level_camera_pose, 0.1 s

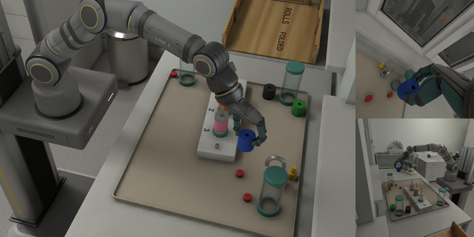R 166 754 705, 0 100 -1, 81 -1 -59, 33, tips 13 16 104, 20 61 105, 5 61 105. Base. Camera 969, 0 70 71, 100 0 0
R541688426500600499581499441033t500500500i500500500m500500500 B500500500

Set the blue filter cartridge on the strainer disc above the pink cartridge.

R538688444500600500581500441018t501516497i499492499m500492498
